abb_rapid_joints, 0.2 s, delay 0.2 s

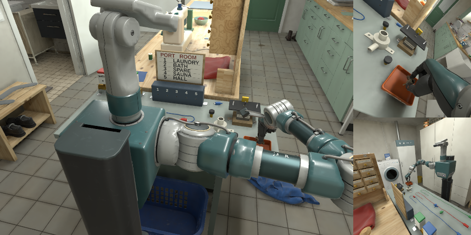R joints 71 104 -79 127 69 -48 33, 404 -382 939, 1 0 -100, 100 -1 1, 4, tips 16 32 125, 16 57 126, 6 45 63, -10 43 55, -22 42 51. Torso joints 658. Base. Camera -380 -223 1558, 80 18 -58, 22 -97 0
MoveAbsJ [71.3,104.4,-79.3,127.4,69.4,-48.0,32.6], vmax, fine, tool0;
g_MoveTo 3.8;
Set_thumb [16.2,32.2,124.5];
Set_index [16.3,56.8,125.7];
Set_middle [6.4,45.2,62.6];
Set_ring [-10.1,43.3,55.3];
Set_little [-22.4,41.6,50.5];
Set_torso [658.4];
Set_base [0.0,0.0,0.0];

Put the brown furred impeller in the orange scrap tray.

MoveAbsJ [70.2,104.3,-81.5,128.2,64.5,-45.5,35.8], vmax, fine, tool0;
g_MoveTo 0.0;
Set_thumb [18.5,46.8,120.2];
Set_index [19.0,41.7,120.1];
Set_middle [6.3,45.0,62.1];
Set_ring [-10.4,42.9,55.2];
Set_little [-21.4,41.9,51.0];
